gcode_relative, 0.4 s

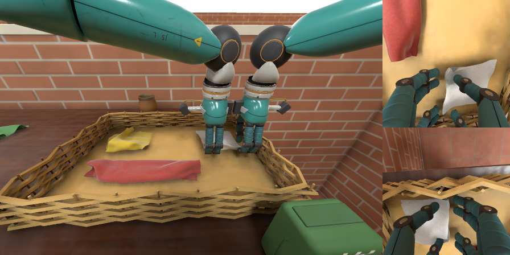R 505 -148 40, 12 0 -99, -99 -1 -12, 26, tips 0 -22 146, 12 21 147, -12 21 147. L 502 -55 39, 13 0 -99, 99 2 13, 26, tips 0 22 146, 12 -20 147, -12 -21 147. Base. Head 0 29. Camera 199 0 259, 88 0 -48, 0 -100 0

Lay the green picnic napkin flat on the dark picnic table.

T1 G91 G1 X-2.9 Y0.0 Z9.1 A0.0 B1.7 C0.0 S31.5
T1 M100 (middle) 0.0 1.1 0.1
T2 G91 G1 X-3.1 Y0.6 Z9.0 A-0.1 B1.7 C-0.1 S31.7
T2 M100 (thumb) 0.0 0.9 0.2
T2 M100 (index) 0.0 -1.3 0.2
